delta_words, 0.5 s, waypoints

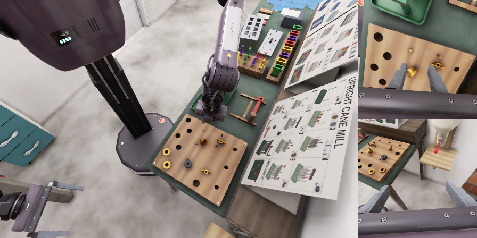R -371 553 26, 82 57 -4, -5 0 -100, 110. L 75 653 363, 2 100 4, 94 -1 -35, 41. Base. Camera 766, -8 86 51, 100 9 0

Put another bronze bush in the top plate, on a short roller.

R near 1 L left 16 down 8 near 36 tipaway 11 ccw 32 tipright 1 open 8 B500500500
